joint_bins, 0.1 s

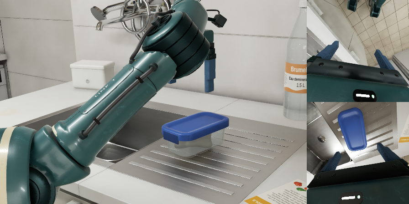R joints -13 128 13 65 -55 102 44, 392 -546 175, 0 0 -100, -83 -56 0, 110. L joints 116 6 -70 84 -64 113 -92, 351 -32 180, 0 0 -100, 0 100 0, 110. Torso joints 261. Camera -537 -361 415, 95 -10 -29, -12 -99 -4

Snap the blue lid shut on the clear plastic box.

done
